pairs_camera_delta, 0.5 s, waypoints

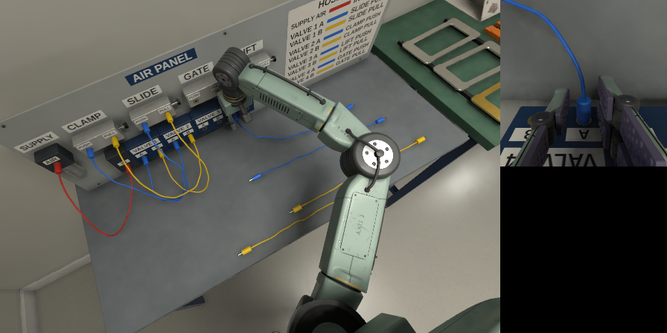R -42 -154 810, 0 29 96, -88 45 -14, 28. Base. Camera 753, -8 -44 -89

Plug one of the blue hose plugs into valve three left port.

position x=+23 y=+29 z=-51 rotation rx=-1.6 ry=-4.8 rz=-11.5
